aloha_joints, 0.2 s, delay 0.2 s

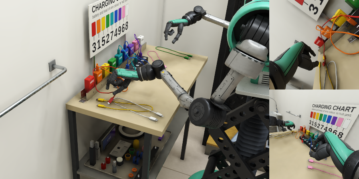R joints 1 44 13 96 106 -68 -38, 454 -302 163, 6 62 -78, 79 45 42, 14, tips 15 26 124, 15 67 126, 6 43 74, -10 40 66, -21 39 59. L joints 20 17 -43 95 -43 -69 56, 560 140 64, 45 40 -80, -86 -6 -51, 10, tips 15 -29 124, 15 -65 126, 7 -43 74, -10 -40 66, -21 -39 60. Torso joints 309. Base. Camera 17 1188 744, 33 -80 -50, -91 -40 4
[0.357, 0.295, -0.759, 1.666, -0.749, -1.209, 0.973, 0.11, 0.015, -0.029, 0.124, 0.015, -0.065, 0.126, 0.007, -0.043, 0.074, -0.010, -0.040, 0.066, -0.021, -0.039, 0.060, 0.014, 0.774, 0.228, 1.675, 1.845, -1.189, -0.667, 0.15, 0.015, 0.026, 0.124, 0.015, 0.067, 0.126, 0.006, 0.043, 0.074, -0.010, 0.040, 0.066, -0.021, 0.039, 0.059, 0.309, 0.000, 0.000, 0.000]

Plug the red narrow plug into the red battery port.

[0.334, 0.301, -0.763, 1.619, -0.767, -1.147, 1.038, 0.14, 0.015, -0.027, 0.124, 0.015, -0.067, 0.126, 0.007, -0.043, 0.074, -0.010, -0.040, 0.066, -0.021, -0.039, 0.060, 0.014, 0.774, 0.228, 1.675, 1.845, -1.189, -0.666, 0.15, 0.015, 0.026, 0.124, 0.015, 0.068, 0.126, 0.006, 0.043, 0.074, -0.010, 0.041, 0.066, -0.021, 0.040, 0.059, 0.309, 0.000, 0.000, 0.000]
